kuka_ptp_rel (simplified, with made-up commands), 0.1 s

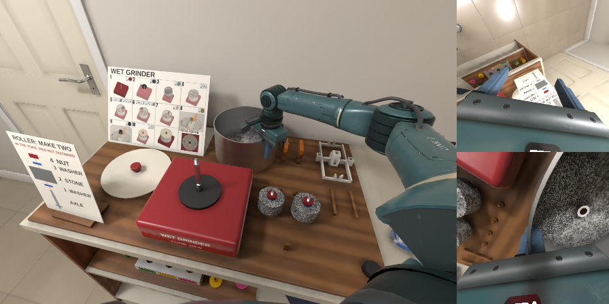R joints 70 51 -81 64 81 -80 -81, 540 -407 933, -2 0 -100, 100 9 -2, 3. L joints 123 78 -98 126 87 -94 -25, 410 341 1215, 43 11 -90, 85 30 44, 96. Torso joints 495. Base. Camera 107 -40 1430, 67 -34 -66, -46 -89 0

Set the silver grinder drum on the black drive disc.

R: PTP_REL {A1 2.24, A2 1.59, A3 -0.19, A4 2.79, A5 0.66, A6 -1.80, A7 -3.49}
R: GRIP(0.0)
L: PTP_REL {A1 -0.13, A2 0.07, A3 -0.09, A4 0.08, A5 -0.15, A6 0.15, A7 0.02}
SET_torso({t1 1.1})
